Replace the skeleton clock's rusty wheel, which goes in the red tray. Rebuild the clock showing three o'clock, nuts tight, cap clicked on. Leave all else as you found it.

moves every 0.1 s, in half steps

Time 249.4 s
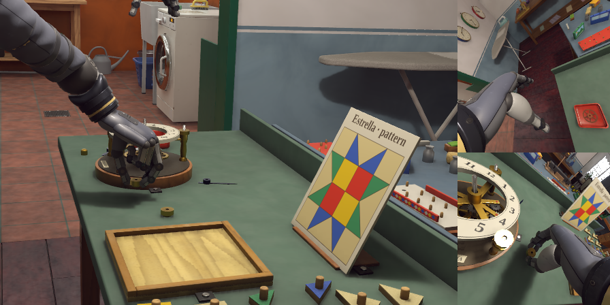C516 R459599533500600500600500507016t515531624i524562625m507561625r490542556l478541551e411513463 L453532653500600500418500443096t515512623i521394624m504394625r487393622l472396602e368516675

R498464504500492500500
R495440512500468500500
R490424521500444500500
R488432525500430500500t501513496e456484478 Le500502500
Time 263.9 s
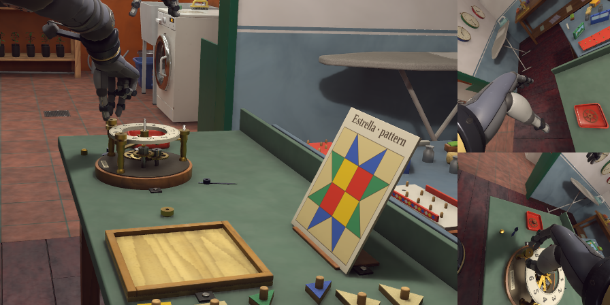C516 R439577578500600500524500597030t514525624i524569625m506571626r490540559l478541554e427509477 L453532653500600500418500443096t515512623i521394624m504394625r487393622l472396602e368517675

R536482437500478500500t501499500r500500503
R545492418500470500500r500500502l501498504
R548500410500466500500r500500502
R548506412500464500500r500500502l501499503
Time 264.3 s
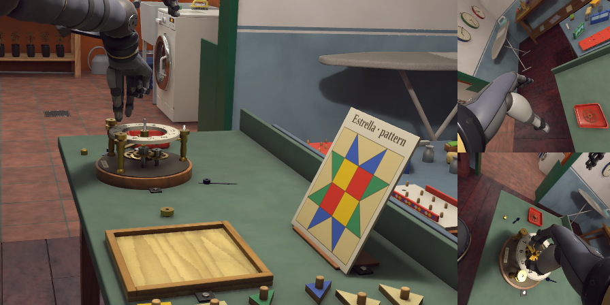C516 R448575561500600500504500600031t515524624i524570625m506570626r490540563l478539557e416512467 L453532653500600500418500443096t515512623i521394624m504394625r487393622l472396602e368517675

R548512414500466500500r500500502
R550516414500466498500r500500502
R550520414500466498500r500500502l500500501
R548524414498466500500
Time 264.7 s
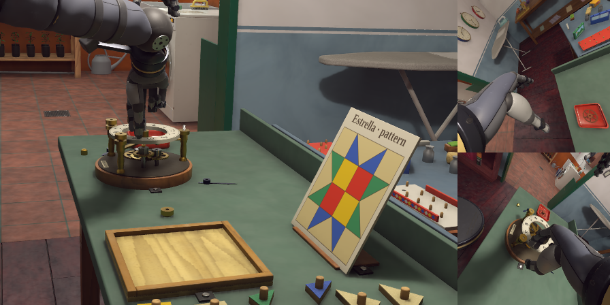C516 R459578542500600501479499598031t515524624i524570625m506570626r490540565l479539559e413512465 L453532653500600500418500443096t515512623i521394624m504394625r487393622l472396602e368517675

R548528416498466500500
R547534418498466498500
R545540420498468498500
R541548423498472498500
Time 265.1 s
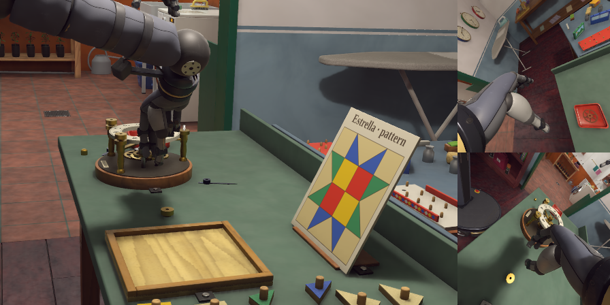C516 R469586524500600500456500590031t515524624i524570625m506570626r490540566l478539560e418512469 L453532653500600500418500443096t515512623i521394624m504394625r487393622l472396602e368517675

R536558437498476500500
R526560454500482500500
R514548477500490498500
R505530492
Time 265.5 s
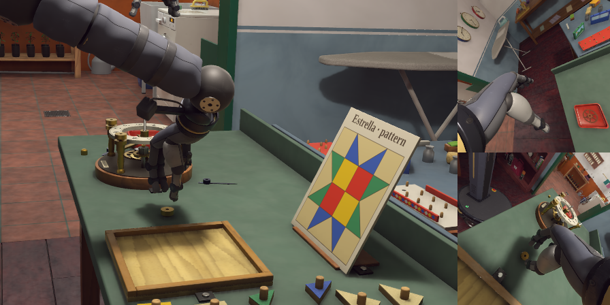C516 R475598514500600501444500583031t515524624i524570625m506570626r490540566l478539560e425514476 L453532653500600500418500443096t515512623i521394624m504394625r487393622l472396602e368517675

R500514500
hold
hold
hold
hold
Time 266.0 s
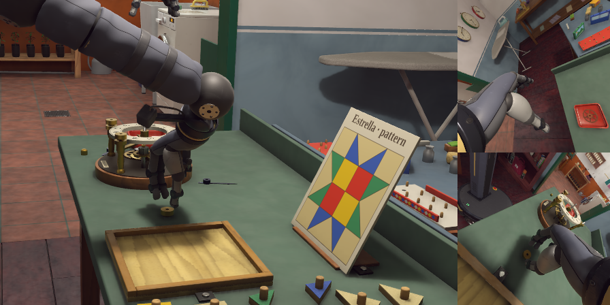C516 R475600514501600500444500583031t515524624i524570625m506570626r490540566l478539560e426514476 L453532653500600500418500443096t515512623i521394624m504394625r487393622l472396602e368517675

hold
hold
R500512500
R500526500
R500528500
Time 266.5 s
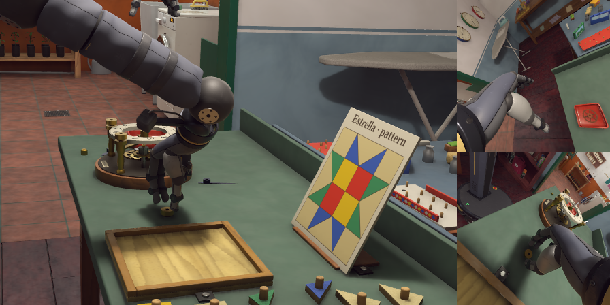C516 R475602513501600500444500583031t515524624i524570625m506570626r490540566l478539560e427515477 L453532653500600500418500443096t515512623i521394624m504394625r487393622l472396602e368517675

R500522500
R500512500
R498504500
hold
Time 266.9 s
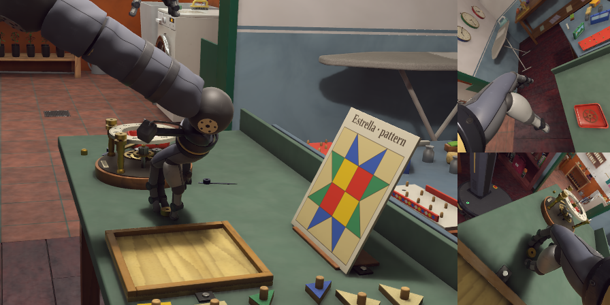C516 R475605513501600500444500583031t515524624i524570625m506570626r490540566l478539560e428516479 L453532653500600500418500443096t515512623i521394624m504394625r487393622l472396602e368517675

hold
Rt500505500i500496500m500495500
Ri500495500m500494500
Rt500505500i500495500m500494500
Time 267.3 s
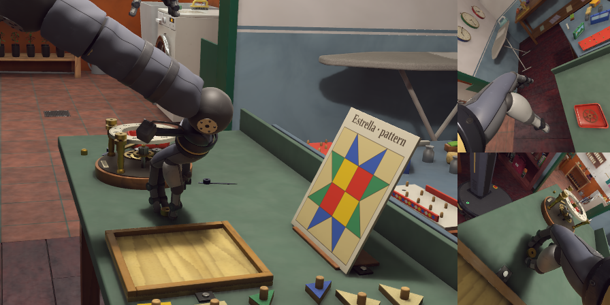C516 R475605513501600500444500583023t515528625i524566625m506566626r490540566l478539560e428516479 L453532653500600500418500443096t515512623i521394624m504394625r487393622l472396602e368517675

Rt500505500i500495500m500494500
Rt500504500i500495500m500495500
Rt500505500
Rt501506498i499498499m500497498l501500499
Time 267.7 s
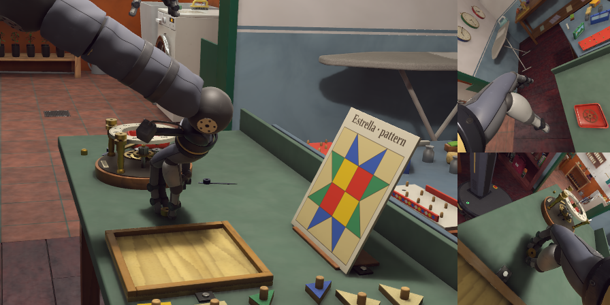C516 R475605513501600500444500583018t515529625i524562626m506562626r490540566l478539560e428516478 L453532653500600500418500443096t515512623i521394624m504394625r487393622l472396602e368517675

Rt501513496i499496498m500495497r500500497l501500497
R500498500t501515495i498494498m500494497
R500490500i499493498m499493497r500500497
R500478500t501514495r500500497l501500497
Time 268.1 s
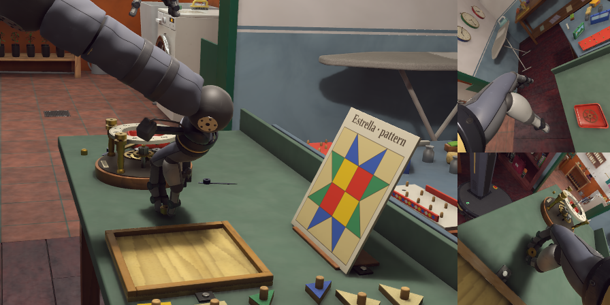C516 R475604513501600500444500583015t515532624i524563625m506562625r490540563l479539557e427516478 L453532653500600500418500443096t515512623i521394624m504394625r487393622l472396602e368517675

R500470500i499492497m499492496
R500470500r500500497
R500480502m500492497r500500497l500500498
Rt500509498i499496499m501496499l500500498
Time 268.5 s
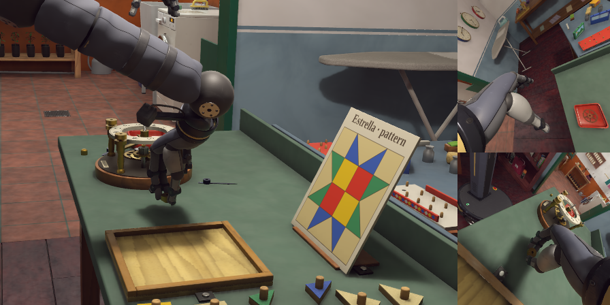C516 R475599514501600500444500583015t516532624i524562625m505561625r490540559l479539554e426514476 L453532653500600500418500443096t515512623i521394624m504394625r487393622l472396602e368517675

R500500500r500501497
Rl500501498
Rm500495498
hold
Rt499510497r499502499l500501499
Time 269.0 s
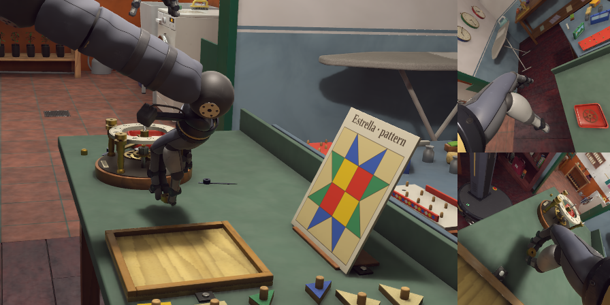C516 R475599513501600500444500583016t515531624i524562625m506562625r490541557l479540551e426514476 L453532653500600500418500443096t515512623i521394624m504394625r487393622l472396602e368517675

hold
hold
R499490508500494500500
R500478520500484500500
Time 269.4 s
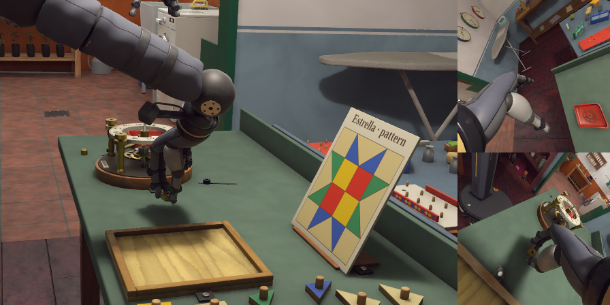C516 R475598515501600501441500581016t514531624i524562625m506562625r490542556l478541551e426514476 L453532653500600500418500443096t515512623i521394624m504394625r487393622l472396602e368517675

R502466546500464500500t501511497i499494499r500501500l500501500
R504458573498446500500i499494498m500494497e544486550
R504456589498434500500t501512496
R504456595500428502500m499493497
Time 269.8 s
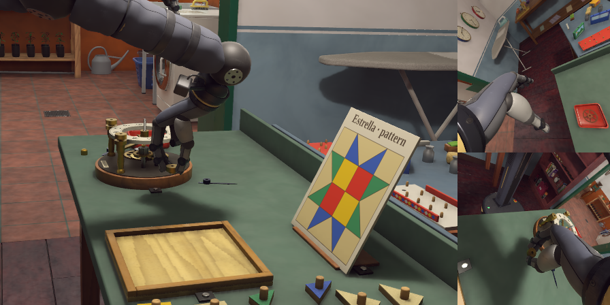C516 R476589530501600500413501550015t515531624i524562625m507562625r490543556l478542551e434512486 L453532653500600500418500443096t515512623i521394624m504394625r487393622l472396602e368517675

R504460597500426502500
R503464599500426500500e547484603
R503466599500424500500
R503466599500424500500
